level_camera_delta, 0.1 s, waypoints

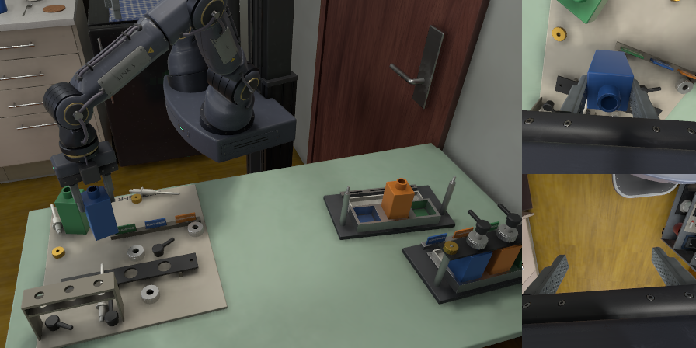R -462 470 1425, 0 100 0, 47 0 -88, 110. L -340 625 699, 0 100 -1, 85 0 52, 49. Base. Camera 775, 0 62 78, 100 -1 0

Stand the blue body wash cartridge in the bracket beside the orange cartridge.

R500500500500500500500 L550477507500498500495 B500500499
